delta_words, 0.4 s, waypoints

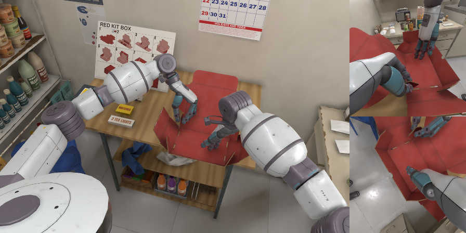R 196 824 558, 13 79 -60, -14 62 78, 34, tips 72 128 92, 37 174 124, 6 190 126. L 47 829 780, -15 91 -38, -99 -13 8, 5, tips 21 -40 153, 30 -65 155, 6 -67 154. Base. Camera 1720, 1 72 69, 100 -2 0

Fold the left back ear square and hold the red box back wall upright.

R right 1 down 9 near 3 tipnear 5 close 3t501501499i500503496m501494507 L right 1 down 2 away 2 tipaway 0 close 5t501481495i499510495m500505497 B500500500
